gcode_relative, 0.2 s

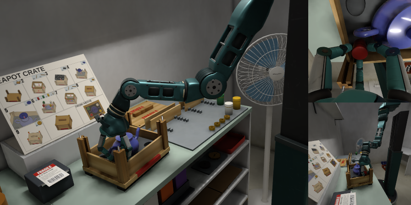R 293 459 102, 0 0 -100, -26 -97 0, 42, tips 0 -29 151, 25 15 152, -25 15 152. Base. Camera -505 752 619, 81 -46 -37, -53 -84 -11

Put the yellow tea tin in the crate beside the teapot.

G91 G1 X0.8 Y-0.4 Z5.6 A0.0 B0.0 C0.0 S45.8
M100 (thumb) 0.0 -1.5 1.0
M100 (index) 0.3 0.2 1.0
M100 (middle) -0.5 0.3 1.0
